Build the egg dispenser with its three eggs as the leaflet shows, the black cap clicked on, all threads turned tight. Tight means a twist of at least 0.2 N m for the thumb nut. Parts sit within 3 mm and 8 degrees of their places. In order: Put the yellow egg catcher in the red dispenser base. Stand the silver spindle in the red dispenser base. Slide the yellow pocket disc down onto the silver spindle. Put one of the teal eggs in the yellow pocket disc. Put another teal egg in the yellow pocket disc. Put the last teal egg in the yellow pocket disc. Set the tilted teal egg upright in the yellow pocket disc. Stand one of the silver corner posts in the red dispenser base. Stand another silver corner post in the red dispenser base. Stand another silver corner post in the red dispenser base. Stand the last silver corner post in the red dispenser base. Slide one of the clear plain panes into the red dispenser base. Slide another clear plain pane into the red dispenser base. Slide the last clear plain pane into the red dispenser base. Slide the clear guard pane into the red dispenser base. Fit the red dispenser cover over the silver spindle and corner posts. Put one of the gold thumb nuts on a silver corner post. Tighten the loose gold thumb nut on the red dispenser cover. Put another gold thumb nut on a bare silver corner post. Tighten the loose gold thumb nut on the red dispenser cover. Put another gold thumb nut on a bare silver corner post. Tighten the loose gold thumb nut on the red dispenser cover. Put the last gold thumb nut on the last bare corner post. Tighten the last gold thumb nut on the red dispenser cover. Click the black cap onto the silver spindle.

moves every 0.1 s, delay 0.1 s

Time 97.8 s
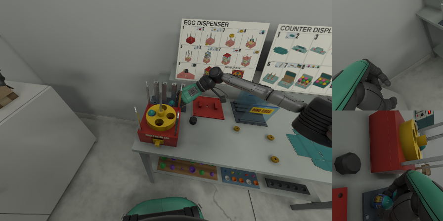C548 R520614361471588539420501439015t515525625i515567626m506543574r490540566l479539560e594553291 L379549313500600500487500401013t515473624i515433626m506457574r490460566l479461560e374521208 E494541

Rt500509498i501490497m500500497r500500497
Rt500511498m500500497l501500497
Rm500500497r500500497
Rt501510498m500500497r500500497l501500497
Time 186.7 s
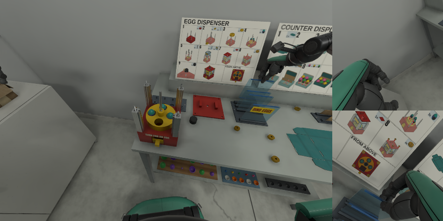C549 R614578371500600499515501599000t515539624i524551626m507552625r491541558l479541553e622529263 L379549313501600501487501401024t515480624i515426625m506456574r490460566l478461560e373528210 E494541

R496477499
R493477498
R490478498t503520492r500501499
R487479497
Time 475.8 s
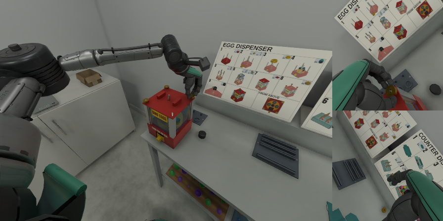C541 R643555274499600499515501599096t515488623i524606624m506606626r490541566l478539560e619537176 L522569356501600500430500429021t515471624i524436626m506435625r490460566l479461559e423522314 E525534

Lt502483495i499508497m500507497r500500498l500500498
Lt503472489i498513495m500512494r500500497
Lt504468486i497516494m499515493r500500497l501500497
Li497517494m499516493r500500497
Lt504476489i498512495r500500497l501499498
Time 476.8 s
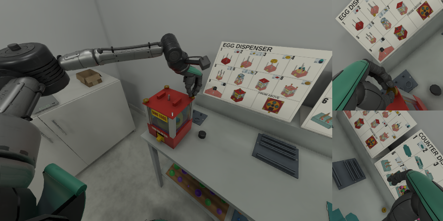C541 R643555274499600499515501599096t515488623i524606624m506606626r490541566l478539560e619537176 L522568357501600500430501429008t515463622i523441624m506438625r490460559l479460553e423522314 E525534

L500504499500519500500
L500504499500524500500r499499499l500499499
L500504499500525500500
L500504499500526500500
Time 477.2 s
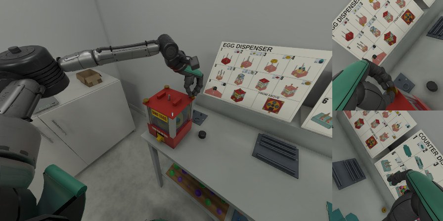C541 R643555274499600499515501599096t515488623i524606624m506606626r490541566l478539560e619537176 L522568357501600500414501449008t516463622i523441624m506438625r490459557l478459552e423523314 E525534

L500504499500526500500t503475488r500499499l500499499
L501504498500526501500
L501504498500525500500e510505504
L501504498500517500500e508502503
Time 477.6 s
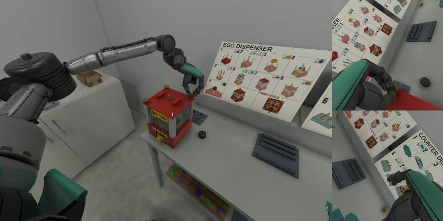C541 R643555274499600499515501599096t515488623i524606624m506606626r490541566l478539560e619537176 L522568357501600500401501483009t518464623i523441624m505439625r490458556l478458551e424527315 E525534

L501504497500508500500e502504501
Le501503501
hold
hold
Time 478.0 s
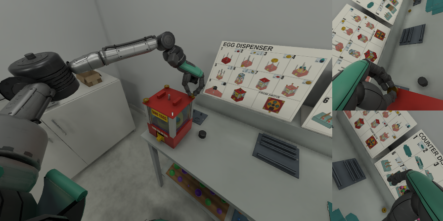C541 R643555274499600499515501599096t515488623i524606624m506606626r490541566l478539560e619537176 L522567357501600500400501493009t519464623i523441624m505439625r490458556l478458551e426527315 E525534

L501504497499512500500
L501505497499521500500
L501505496500516500500
L501505496500507500500
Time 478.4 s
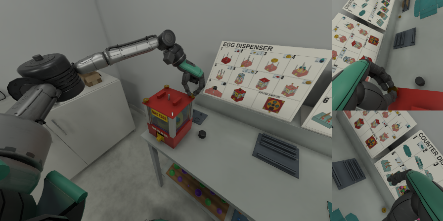C541 R643555274499600499515501599096t515488623i524606624m506606626r490541566l478539560e619537176 L522567357501600500400501510008t521464623i523441624m505440625r490458556l478458551e429528316 E525534

hold
hold
L501505495500513501500
L501505495500523501500
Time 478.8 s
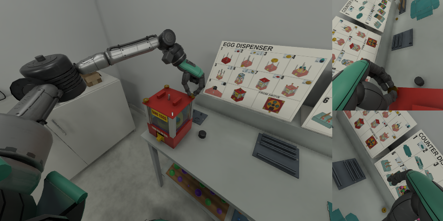C541 R643555274499600499515502599096t515488623i524606624m506606626r490541566l478539560e619537176 L522567357501600500401501513008t521464623i523441624m505440625r490458556l478458551e430529317 E525534

L501505495499518500500
L500505495499508500500
hold
hold
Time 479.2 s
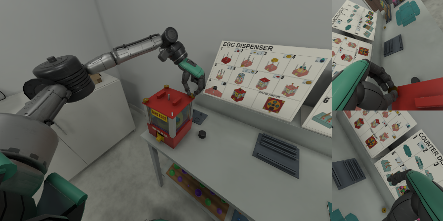C541 R643555274499600499515502599096t515488623i524606624m506606626r490541566l478539560e619537175 L522567357501600500405501532008t522464623i523441624m505441624r490458556l478458551e434530318 E525534

Lt498475489r500499500
Lt496483493i499507497m501506496r500500502l500501501
Lt494499499i501497500m501497499r500502506l501502505
Lt493511501i501490501m501490500r500502505l501503506
Lt492513502i501489502m501490501r500501507l501502506
L501504499500501500500t495514502l500501504
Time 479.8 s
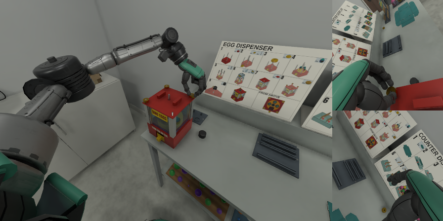C541 R643555274499600499515501599096t515488623i524606624m506606626r490541566l478539560e619537176 L522567356501600500406501533016t517466622i523435625m506435624r490459561l479461556e435530318 E525534

Lt496515503r500500504l500500502
Lt497510501l500500501
Lt500501500
Lt502496499
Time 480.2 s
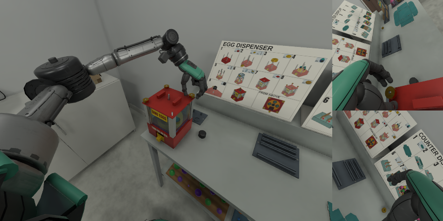C541 R643555274499600499515502599096t515488623i524606624m506606626r490541566l478539560e619537175 L522568356501600499406501533037t513482625i523430626m506430625r490460566l478461559e435530318 E525534

Lt502495500
hold
hold
hold
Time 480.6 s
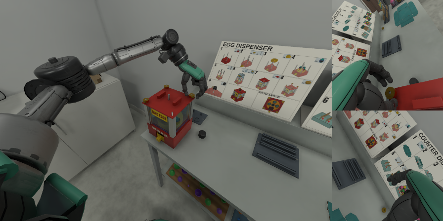C541 R643555274499600499515501599096t515488623i524606624m506606626r490541566l478539560e619537176 L522568356501600500406501534032t515477625i523430626m506430625r490460566l478461559e435531318 E525534

hold
L499500500
hold
Li500501500
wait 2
L500500501500479500500e483494496
L500500501500458501500
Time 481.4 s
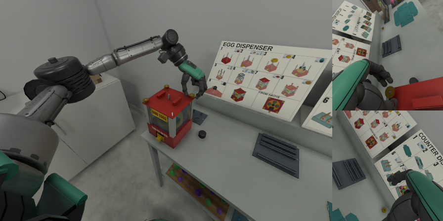C541 R643555274499600499515501599096t515488623i524606624m506606626r490541566l478539560e619537176 L522569356501600499405501531031t515477625i523431626m506430625r490460566l478461559e434531318 E525534

L499499500500450500500
L500499499500450499500e479481491
L500499500500452500500
L500499500501453500500
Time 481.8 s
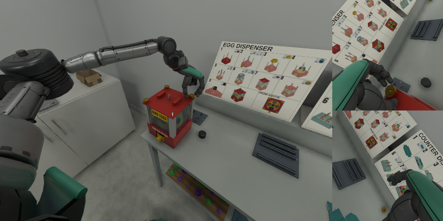C541 R643555274499600499515501599096t515488623i524606624m506606626r490541566l478539560e619537176 L522569356500600499408500461031t515477625i523431626m506430625r490460566l478461559e424525315 E525534

L500500500501466500500
L501499500
L500499501500497500500
hold
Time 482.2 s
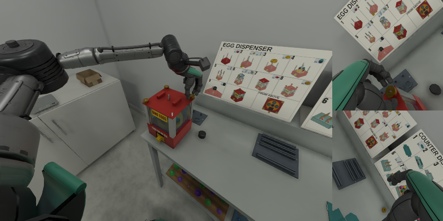C541 R643555274499600499515502599096t515488623i524606624m506606626r490541566l478539560e619537176 L522569357501600500430500429031t515477625i523431626m506430625r490460566l478461559e424520314 E525534

hold
L500500499
Lt500498500i500503500m500501501
L500499499501500500500t500494500i500507500m500504501
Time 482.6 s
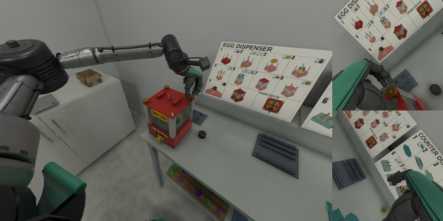C541 R643555274499600499515501599096t515488623i524606624m506606626r490541566l478539560e619537176 L522569357501600500430500429031t515477625i523431626m506430625r490460566l478461559e424520314 E525534

Lm500505500
Lt500494500i500507500m500506500
L500500500t500499499i500502499m500506499
Lm500506499
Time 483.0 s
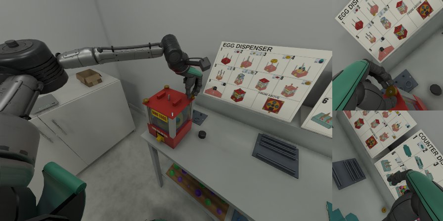C541 R643555274499600499515501599096t515488623i524606624m506606626r490541566l478539560e619537176 L522569356501600500430501429021t515472625i524437626m506435626r490460566l478461559e424520314 E525534

Lt501490497i499507498m500504498
Lt502478494i498512497m500508497r500500497l501499498
Lt503472491i498514496m500510495
Lt503474491r500500497l501499497
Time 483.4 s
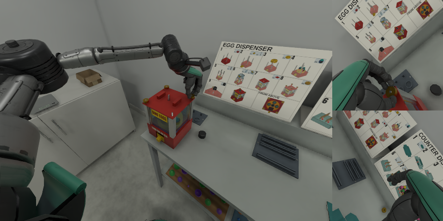C541 R643555274499600499515501599096t515488623i524606624m506606626r490541566l478539560e619537176 L522569356501600500430501429018t515471624i524439626m506437625r490460565l479461558e424520314 E525534

Lt503473490i498515495m499512494r500500497
Lt502481492i498510496m499511495r500500497l500500498
Lt502480492r500500497l500500498
Lt502479491i498510496m500511495r500500497l500500498
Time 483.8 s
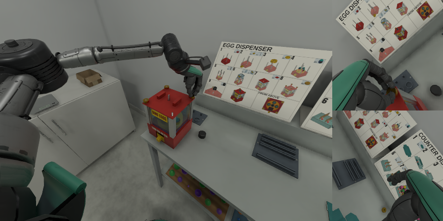C541 R643555274499600499515501599096t515488623i524606624m506606626r490541566l478539560e619537176 L523568357501600501430501429008t515464623i524444625m506438625r490460561l479460556e424520314 E525534

L499504500500507500500t503478490i498511495l500499498
L499504500500517500500t503477489m500512494r500499498l500499498
L500504500499524501500t502476489i497512495m499513494
L501504499500526501500t501475489r500499498l500499499
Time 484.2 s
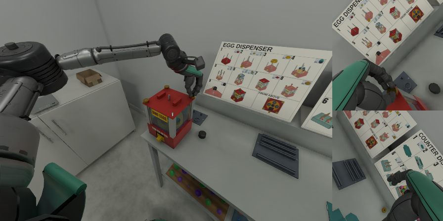C541 R643555274499600499515501599096t515488623i524606624m506606626r490541566l478539560e619537176 L523568357501600500420501440008t518463623i524443625m506438625r490459558l479459553e423521314 E525534

L501504499500526500500t500474488i497514495m500513494l500499499
L500504499500526500500
L501504498500526500500t498473487i498514494m500512494r499499499l500500499e506507503
L501505497500526501500
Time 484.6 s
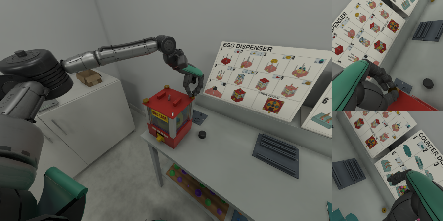C541 R643555274499600499515501599096t515488623i524606624m506606626r490541566l478539560e619537176 L523567357502600500404502473007t524464623i523443625m506441624r490458557l478458552e423525314 E525534

L501505496500519501500
hold
hold
Lt498473487r500499499
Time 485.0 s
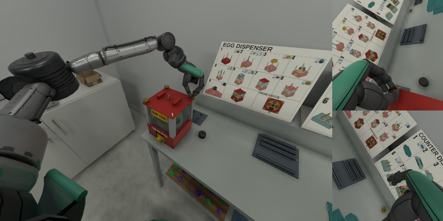C541 R643555274499600499515502599096t515488623i524606624m506606626r490541566l478539560e619537176 L523567357502600501400502492006t526464623i523443624m505442624r490458556l478458551e426527315 E525534

Lt497478491i499510496m501507496r500500501l500500501
Lt494494498i500500499m501498499r501502503l501502503
L500505496499502501500t492509501i501490501m501490501r500502506l501502507
Lt491513502i501488501m501488502r500501505l501502507
L501504496t489515502i501487501m501487502
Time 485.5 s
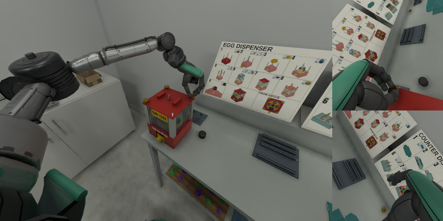C541 R643555274499600499515502599096t515488623i524606624m506606626r490541566l478539560e619537176 L523568357501600500400501493012t523466623i523440624m505439623r490459561l479460556e426527315 E525534

Lt490512501i501491501m501494501r500500502
Lt495504500i500498500m501499500r500500502l500500501
Lt499499500i500501500r500500502
Lt502497500m500501500r500500502
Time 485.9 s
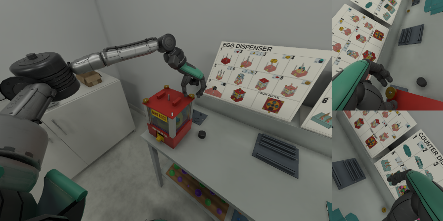C541 R643555274499600499515501599096t515488623i524606624m506606626r490541566l478539560e619537176 L523569356501600500400501494036t513480625i524429625m507429625r490459564l478461559e426527316 E525534

Lr500500502
hold
Lt501499500
Rt501503501i500499501m500499500
R504505501500506500500t500508501i500493501m500494499 L500493500
R510513504500514500500t500513501i500488501m500488500 L499482500
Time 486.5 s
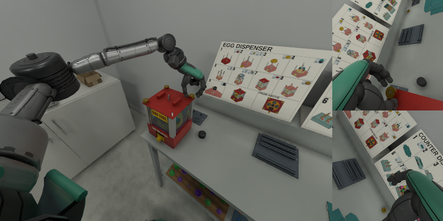C541 R643555274499600499515501599096t515488623i524605624m506606626r490541566l478539560e619537176 L523569356501600500400501494032t515477625i524430625m506430625r490459566l478461559e426527316 E525534

R516522506500522500500t500512500i500486500m500488500 L490474500500497500500
R521529508500529500500t500511500i500488500m500487500 L478471501500493500500
R523532509500533500500t500511500i500488500m500488500 L462478504500489500500e468492486
R523533510500534499500t500514500i500487500m500488500 L449488505500485500500e460496481
